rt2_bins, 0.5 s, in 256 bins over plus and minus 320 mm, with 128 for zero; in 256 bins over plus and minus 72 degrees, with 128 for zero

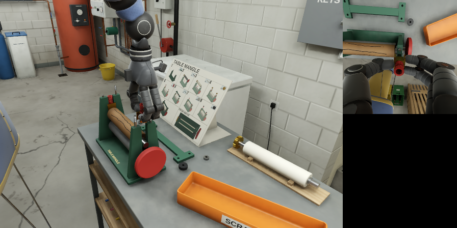R 580 -84 234, 0 0 -100, 28 -96 0, 21, tips 0 -24 159, 15 20 160, -15 20 160. Camera 447 -744 581, 29 84 -45, 95 -31 2

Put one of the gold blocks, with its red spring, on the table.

0 169 119 128 128 128 128 244 128 128 128 128 128 128 128 128 128
